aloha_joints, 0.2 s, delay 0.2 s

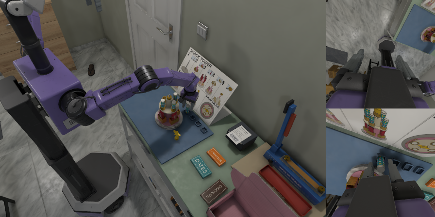R joints 111 18 11 60 -4 -62 -4, 624 -345 71, 0 0 -100, 34 -94 0, 42. L joints 157 34 55 78 16 -144 93, 443 226 543, 0 0 -100, 0 -100 0, 94. Torso joints 789. Base. Camera -56 -882 1056, 43 48 -76, 74 -67 0
[2.740, 0.597, 0.967, 1.358, 0.276, -2.517, 1.624, 1.00, 1.941, 0.323, 0.190, 1.039, -0.072, -1.087, -0.068, 0.45, 0.789, 0.000, 0.000, 0.000]

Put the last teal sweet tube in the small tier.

[2.739, 0.596, 0.967, 1.358, 0.276, -2.517, 1.624, 1.00, 1.933, 0.322, 0.190, 1.035, -0.073, -1.082, -0.071, 0.02, 0.789, 0.000, 0.000, 0.000]
